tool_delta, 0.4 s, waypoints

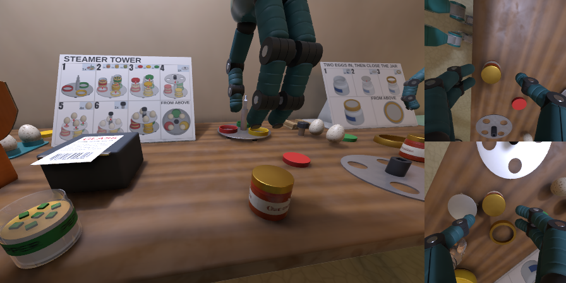R 512 44 347, -4 100 -4, -76 0 65, 62, tips 0 -40 145, 12 38 146, -12 39 147. L 43 24 182, -4 100 -1, -22 0 97, 62, tips 0 40 145, 12 -39 146, -12 -39 147. Base. Head 2 21. Camera 178, 0 36 93, 100 0 0

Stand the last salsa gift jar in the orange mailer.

R500500500500500500501t500500500i500500500m500500500 L460496509502501458501t500500500i500500500m500500500 B500500500
